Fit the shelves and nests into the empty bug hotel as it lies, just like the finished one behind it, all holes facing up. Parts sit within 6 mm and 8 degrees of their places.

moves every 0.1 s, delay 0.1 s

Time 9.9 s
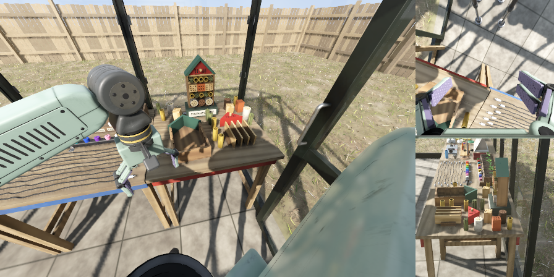C540 R462583306500600500420500440120e406545239

hold
B503500499
B511501497
B522502494
B532503491
B542504488
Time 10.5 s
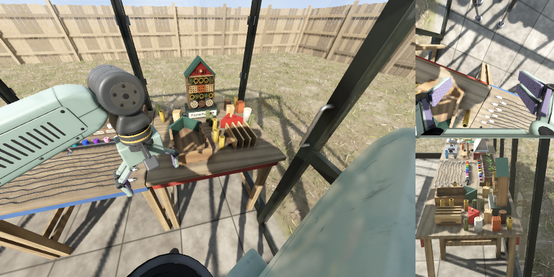C540 R462583306500600500420500440120e407545237

B550505486
B556506485
B562506483
B566506482
B566506482
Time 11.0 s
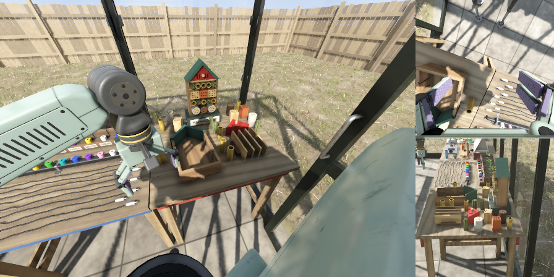C540 R462583306500600500420500440120e408545236

B566506481
B564505482
B559505483
B552505485
B546504487
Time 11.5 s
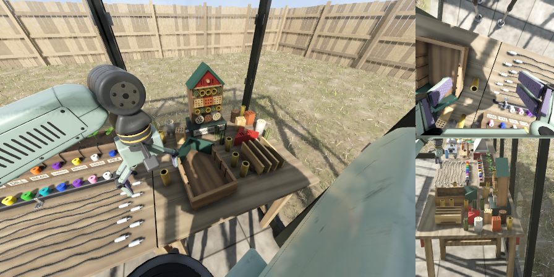C540 R462583306500600500420500440120e408545236

B537503490
B529503492
B517502495
hold
hold
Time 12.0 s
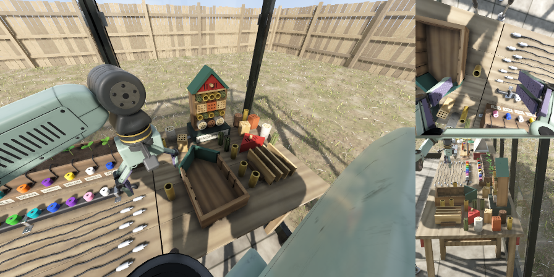C541 R462583306500600500420500440120e407545239

hold
hold
hold
hold
hold
R513503505500501500460
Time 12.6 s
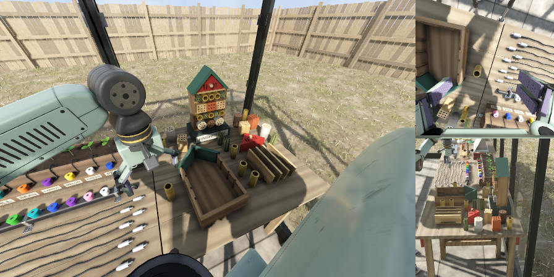C540 R462583306500600500420500440120e406545239

R529506511500501500460
R544510516500502500460e509486544
R553512519500503500460e512492561
R559513522500504500460e516501575
R559512522500504499460e521511579
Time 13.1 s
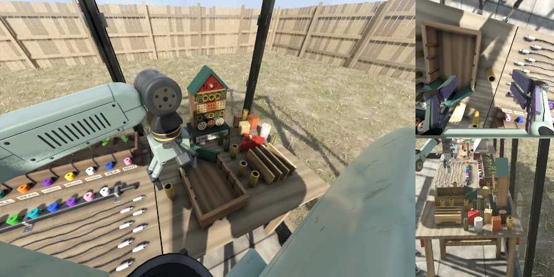C540 R480587312500600500418499443098e410540258

R562513522501504499460e529511577
R560513523501504499460e537510570
R560513522501505499460e542510563
R560513522501505499460e547504554
R561513523501505499500
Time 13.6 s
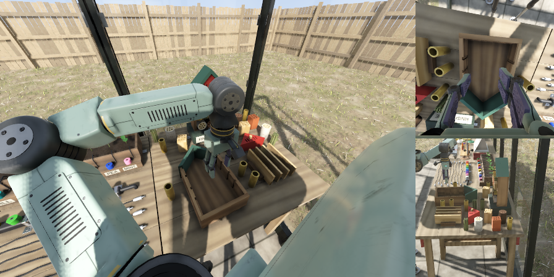C540 R512594324500600499414499450053e427544297

R560513523501505499500e553509544
R560513523501504499500e555520543
R559513522500504499500
R560513522500504499500
R557514521501503500500
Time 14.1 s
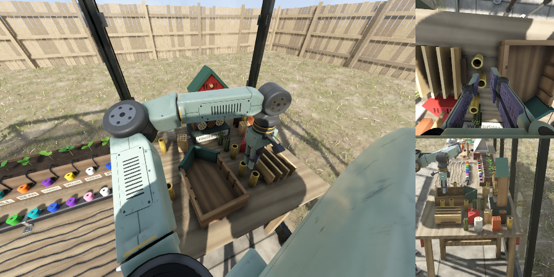C540 R545601336500600499410499457022e457549321

R540518516
R523520510501501499500
R509513505
hold
hold
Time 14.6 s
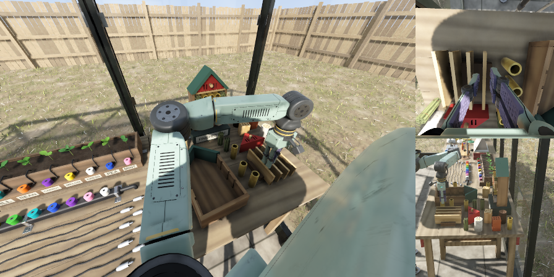C540 R564609343499600499408499460022e475553328

hold
R499510501500501500500
R498520502
R498525502500501500500
R499523502
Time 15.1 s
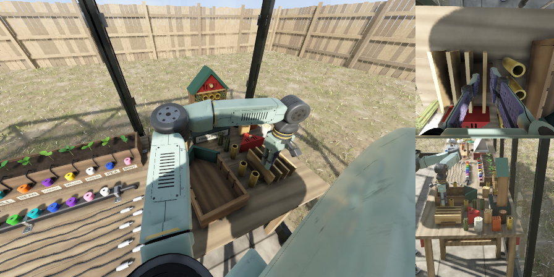C540 R563612344500600500408500461022e475556328

R500521501
R500518500501501499485
R500512500
R500505500500500500500
hold
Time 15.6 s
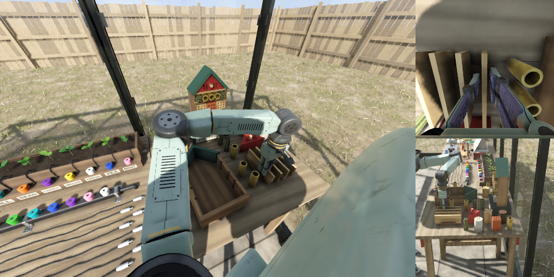C540 R563624345500600501407501462017e474561329

R500500500
hold
R500500500500500500497
R500500500500500500497
R500500500500500500497
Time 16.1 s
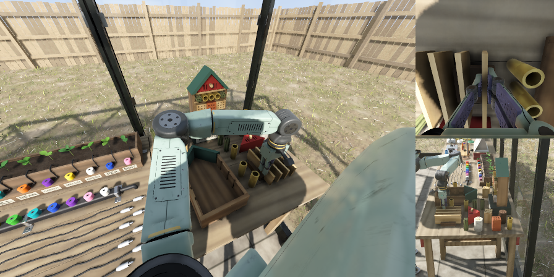C540 R563624344500600500407500462008e474561329

hold
hold
R500487500
R500473500
R499462500
R497460499500499500500
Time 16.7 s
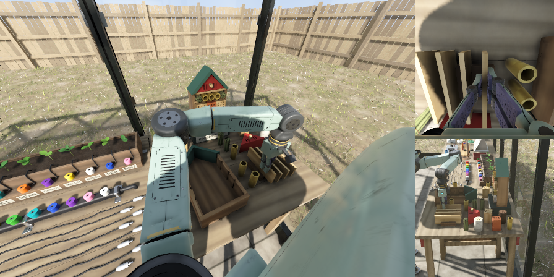C540 R563619344500600500407500462008e474558329

R490460495500494500500
R482464492500488500500
R473474488500478500500
R466485484500469501500
R465494484500466501500e467500489
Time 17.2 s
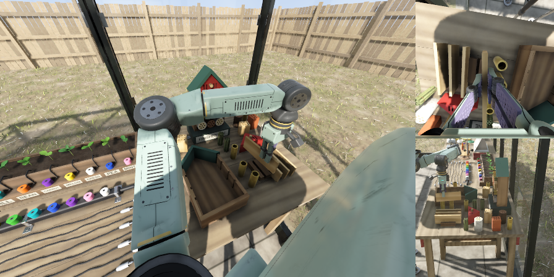C540 R555599341501600501417501445008e467547324

R467499485500465500500e468504489
R468501486500465500500e469497485
R470500486500465500500e471499485
R470500486500465500500e472505487
R469501486499465500500e471499482
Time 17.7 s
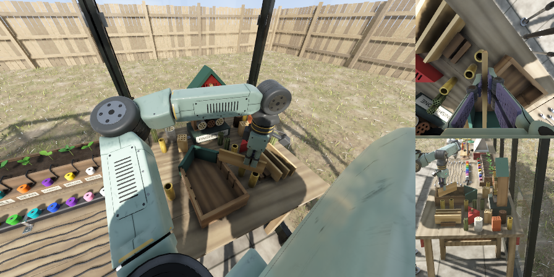C540 R538597333500600502467502405008e449546316

R467500485500465500500e469492475
R466501484500466500500e469499476
R466505484500469500500e470510480
R469510486500473500500e472511480
R480516491500484500500
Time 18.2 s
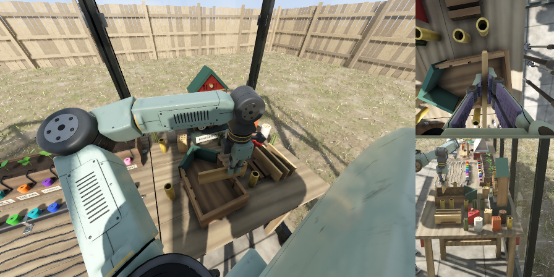C540 R520599324500600502530502405008e432547304

R490519495499494501500
R497513498499499501500
R499504500
hold
hold
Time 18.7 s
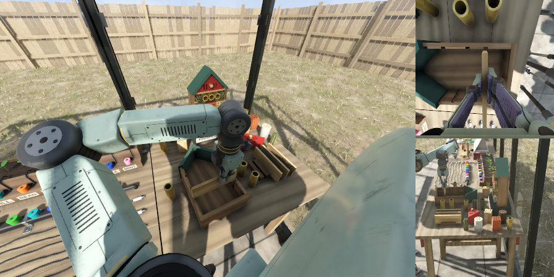C540 R514605321499600502544502410008e426550300

R504502502499500502500
R508504503498500504500
R506506502499500504500
R502507501
R501505500500500500500
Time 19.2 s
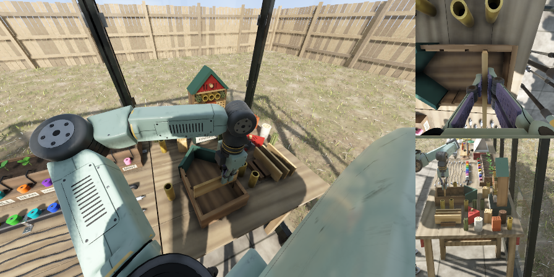C540 R516607322495600500544502410008e430549303

R502505501
R502509501500500499500
R500512500501500497500
R499512500
hold
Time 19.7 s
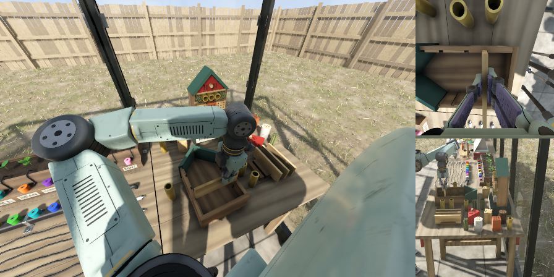C540 R516608323497600502544503410008e430550304

hold
R500502500
R499493500
R496490498500500499500
R493493496501500499500
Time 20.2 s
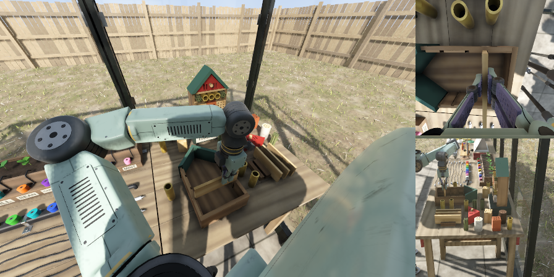C540 R516606322498600501544502410008e429549302

R494498497
hold
hold
R500500500
R500501501
R503502502499500502500
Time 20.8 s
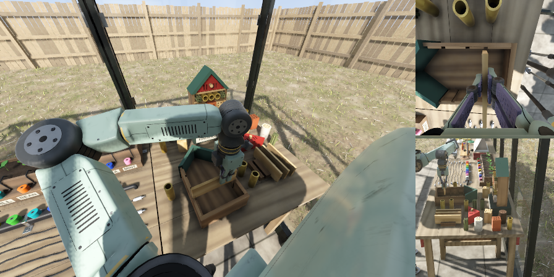C540 R514605321499600502544503410008e427549300

R507504503498500504500
R505506502
R502507501
R501505500500500500500
R503504501
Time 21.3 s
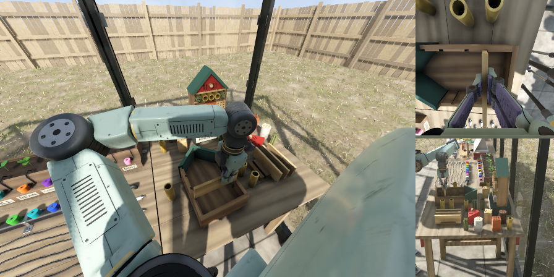C540 R516608322495600500544502410008e430548303

R502508501500500499500
R499511500501500497500
R499511500
hold
hold
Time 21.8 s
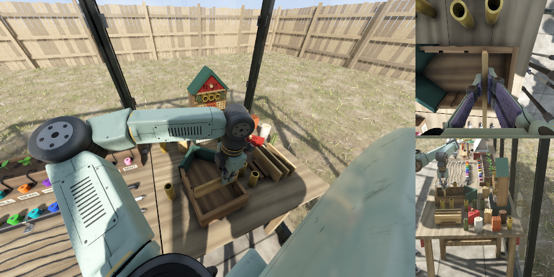C540 R516608323498600502544503410008e429550303

R500501500
R499492500
R495490498500500499500
R492493496501500499500
hold
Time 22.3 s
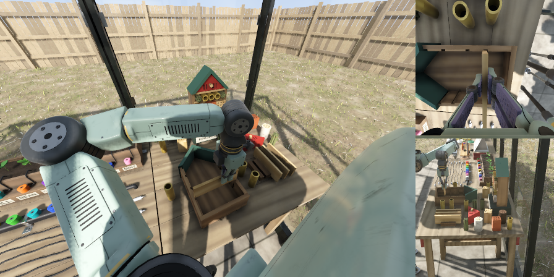C540 R515605322499600502544502410008e428549301

hold
R500500500
hold
R500500500
R504503502499500502500
R506506504498500504500
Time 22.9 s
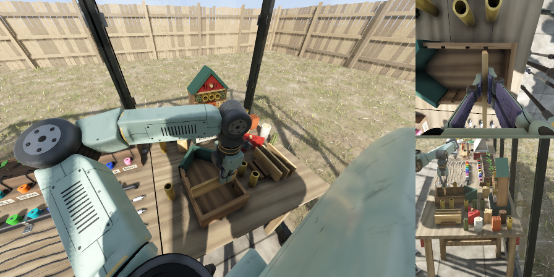C540 R514605321498600502544503410008e427549300

R505508503498500504500
R502508501
R501505501
R502506502
R502509501500500499500
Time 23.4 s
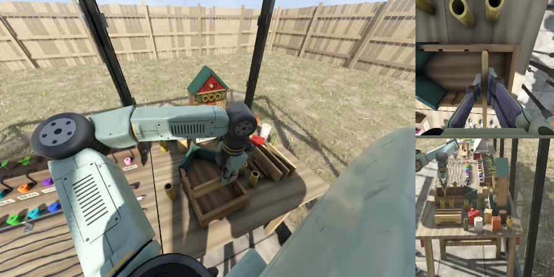C540 R516608323495600500544503410008e431548304

R500513500501500497500
hold
hold
hold
R500503500
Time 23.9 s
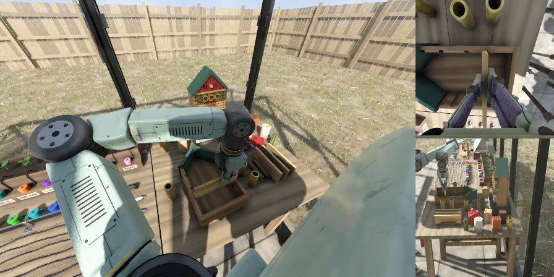C540 R516608323497600502544503410008e430549303

R499494500
R496491498500500499500
R493494496501500499500
R494498497
hold
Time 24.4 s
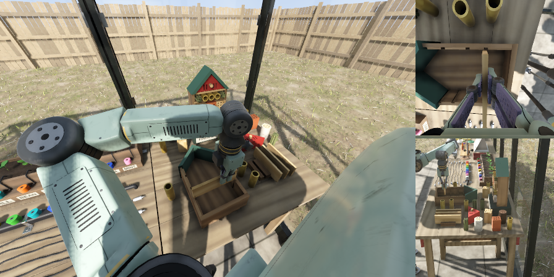C540 R514606322498600502544503410008e428549301

hold
hold
R504502501499500502500
R507504502498500504500
R506507502
R502507501499500501500
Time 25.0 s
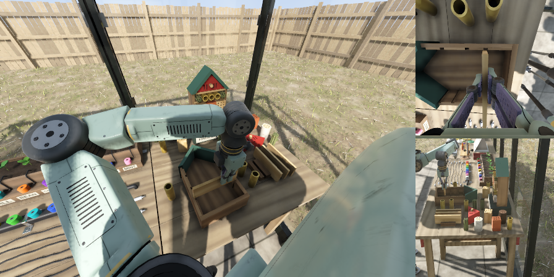C540 R515607322495600500544503410008e430548302

R501505501
R502505501
R502509501501500499500
R500512500501500497500
R499512500
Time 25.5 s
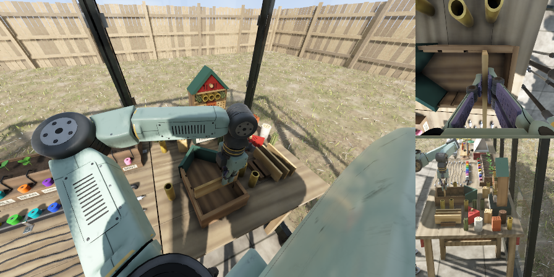C540 R516609323495600501544503410008e431548304

R499512500500500499500
hold
hold
R500503501
R498495500
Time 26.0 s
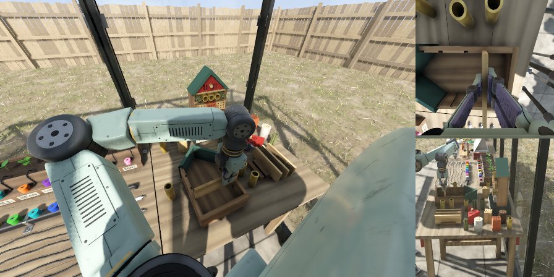C540 R516609323497600502544503410008e430549303

R491492496
R485493492500500499500
R489498494
hold
hold
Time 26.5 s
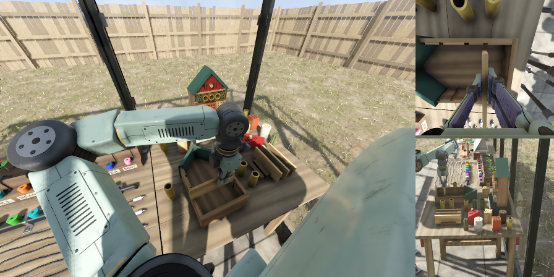C540 R512606320498600502544502410008e425549298

hold
R500502501499499503500
R501504502498499505500
R502506502
R501506501499500501500
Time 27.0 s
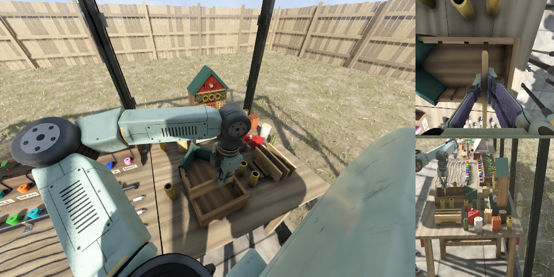C540 R512607321494600500545503411008e427548300

R501505500
R502504501
R501506500501500498500
R500509500502500497500
R499507500
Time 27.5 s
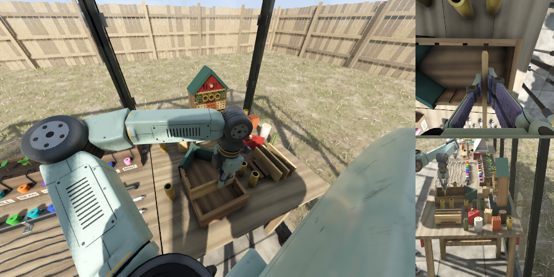C540 R513610321494600499545502411009e428549301

R499504500501500498500
hold
hold
R500495499
R500488499
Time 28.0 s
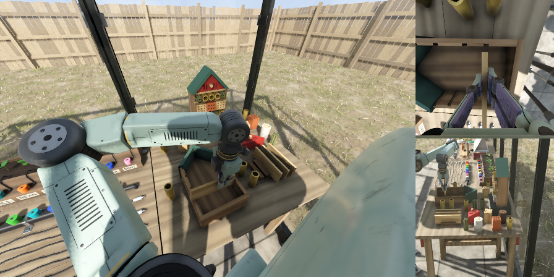C540 R513612321496600501545502411008e427550301

R499485500e499499498
R500486501500500499500
R502494501502500494500
R504500501504500490500
R503502501504500493500
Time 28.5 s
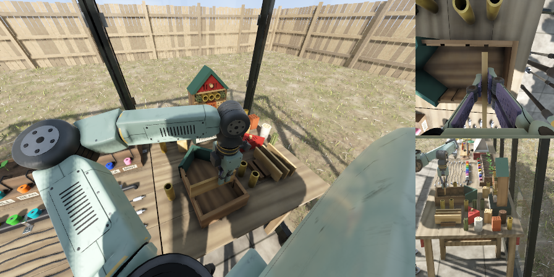C540 R513606321500600502545502411008e425550299

hold
hold
hold
R504502502498501502500
R508504503498502504500
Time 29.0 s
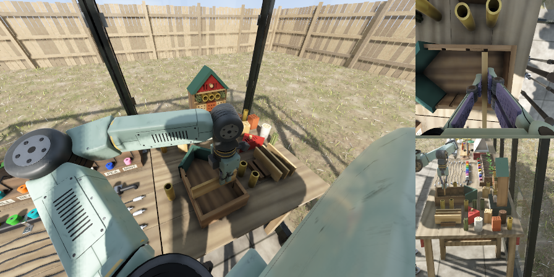C540 R514606321506600506545502411008e422553297

R506507503498501503500
R502507501
R501505501500500500500
R502503501
R501506501501500498500
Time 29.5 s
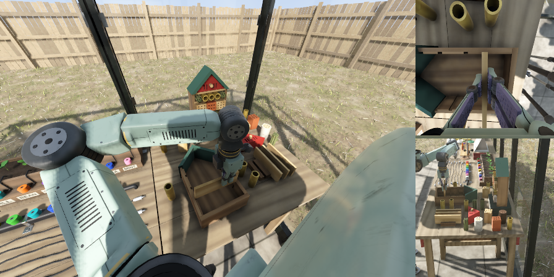C540 R516609322503600503543502410008e427552301

R500509500502500497500
R500507500
hold
R500501500500500498500
hold
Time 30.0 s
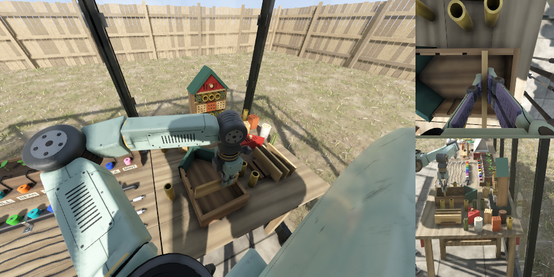C540 R516612322504600504543502410008e425553301

R500501500
hold
R500498500
R500495500500499497500
R500494500500499496500
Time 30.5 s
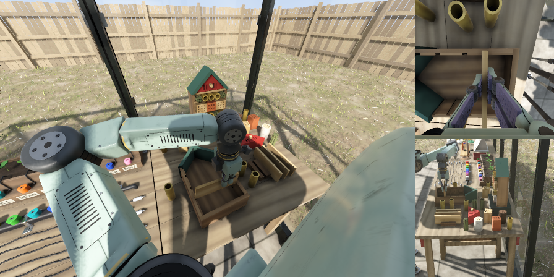C540 R516611322506600504543501410008e425554300

R499496500501499496500
R499503499502500496500
R499508499502500496500
hold
R500502500
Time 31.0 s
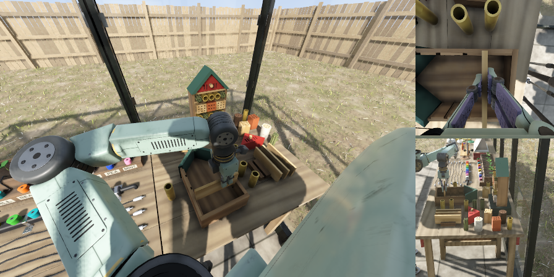C540 R516612322513599506544500410008e421558297

hold
hold
R500511500500500499500
R499522500
R499525500
R500523500501500500500
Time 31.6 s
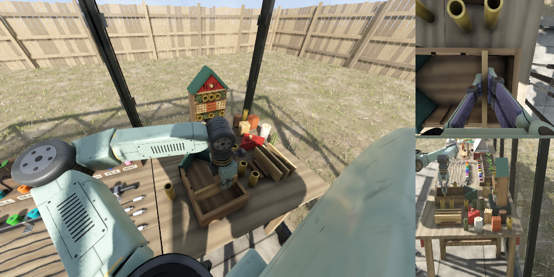C540 R516617322514599506544500410008e419560296

R500517500
R500511500
R500505500
hold
hold
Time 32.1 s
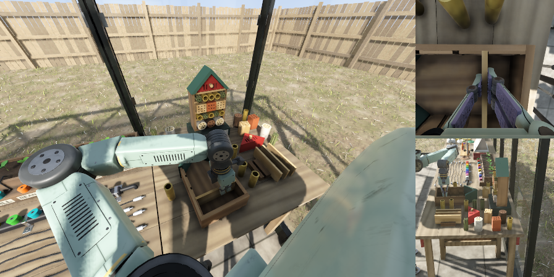C540 R515625322514599507544500410008e419564297

R500501500499500500514
hold
hold
hold
hold
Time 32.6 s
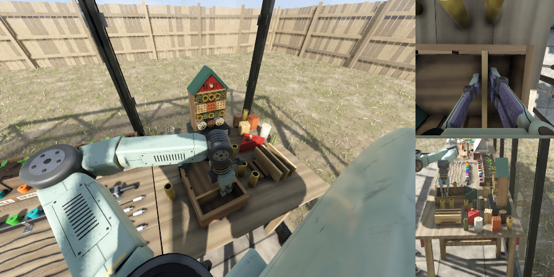C540 R515625322514599507544500410023e419564297

hold
R500493500
R500480500
R501469501
R503462502
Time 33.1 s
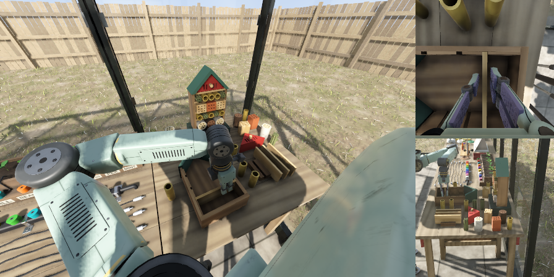C540 R515619322514599507544500410023e419562296

R511464509499493500500
R524473520497482501500
R533485528495474501500
R537494532495469501500e543489534
R538498533495466501500e544500536
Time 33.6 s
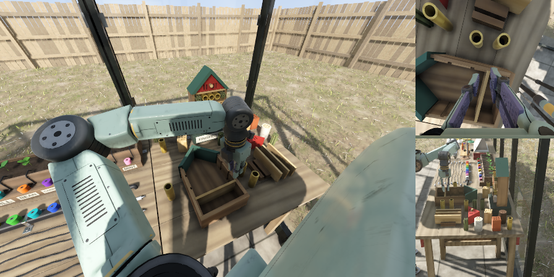C540 R527605332511599505569496427023e430549303

R536501530496466502500e543499530
R535501529497465502500e543505528
R534501529497465502500e542506524
R534501530497465502500
R536500531498466502500
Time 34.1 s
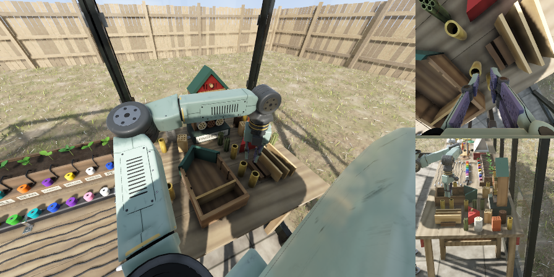C540 R546605348505600502599496484022e454550320

R538501532499467502500
R539505534499468503500
R531511527499477502500
R519519516500488501500
R507519507501495500500
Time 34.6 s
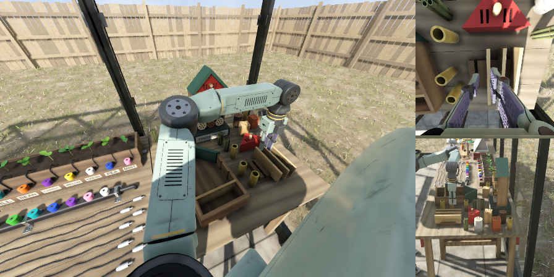C540 R564608364500600499593501536023e481549327

R502511503
hold
hold
hold
R500509500
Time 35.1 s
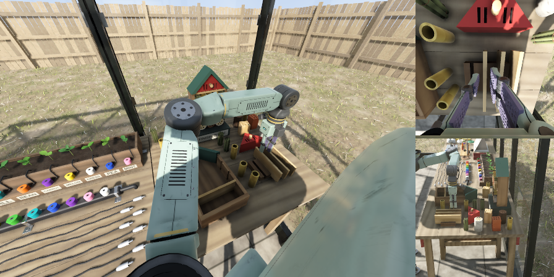C540 R565612365500600500592500538023e483552328

R500517500
R500521500
R500520500
R501517500
R500516500500501500484
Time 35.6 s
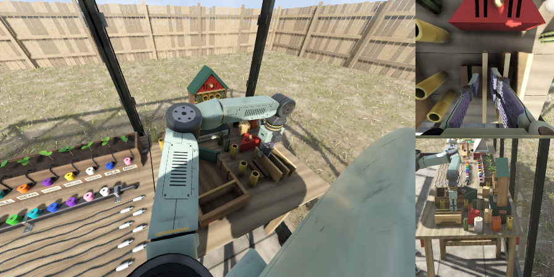C540 R565620365500600500592500538022e483555329

R500511500
hold
R500500500
hold
R500500500
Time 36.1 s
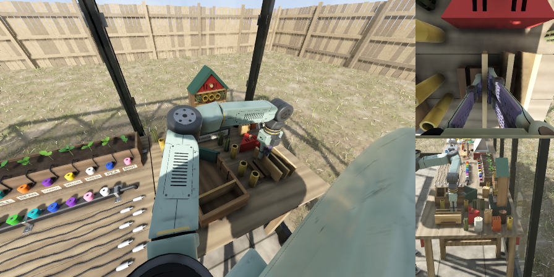C540 R566624365500600500593500538009e483557330

R500500500500500500497
R500500500500500500497
R500500500500500500497
hold
hold
R500487500
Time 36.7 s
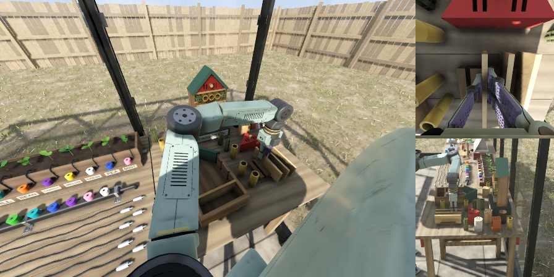C540 R566624365500600500593500538008e483557330

R499474500
R497464498
R493463495
R486463492500505500500
R479467488500511500500
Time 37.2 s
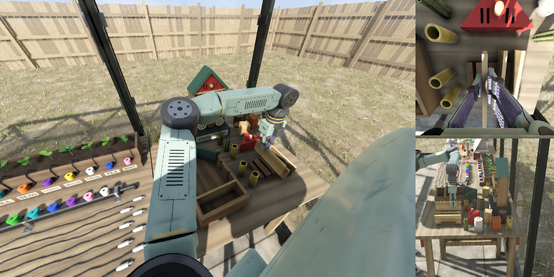C540 R563608363500600500593500537008e481550327

R469475482500520500500
R462481478500529500500
R460490477499532500500e458503490
R461497478499533501500e460508490
R462501478499534501500e461511489
